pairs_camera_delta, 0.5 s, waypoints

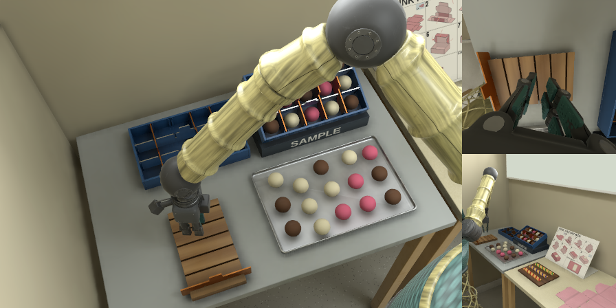R -92 171 1245, 5 54 84, 7 -84 54, 22. Base. Camera 2100, -6 -54 -84

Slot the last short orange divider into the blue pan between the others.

position x=+53 y=+104 z=-54 rotation rx=-1.4 ry=-11.7 rz=-18.6 | base forward=+0 left=+0 turn_left=+0.0
